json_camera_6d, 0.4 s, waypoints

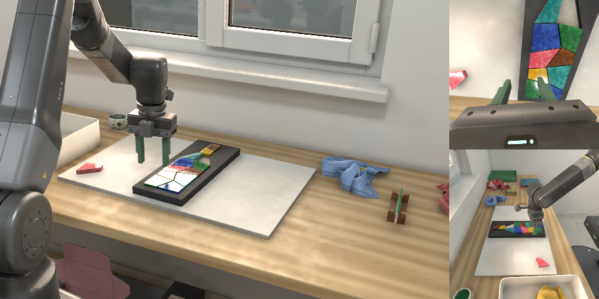R -177 25 1240, -3 91 40, 97 13 -22, 54. Base. Camera 605, 3 -91 -41
{"arm": {"position": [-0.177, 0.025, 1.240], "rotation": [0.254, -0.384, 0.887, 0.967, 0.128, -0.222], "gripper": 0.054}, "base": [0.000, 0.000, 0.000]}

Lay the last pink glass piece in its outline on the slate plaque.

{"arm": {"position": [-0.266, 0.009, 1.262], "rotation": [0.673, -0.281, 0.684, 0.739, 0.297, -0.605], "gripper": 0.054}, "base": [0.000, 0.000, 0.000]}
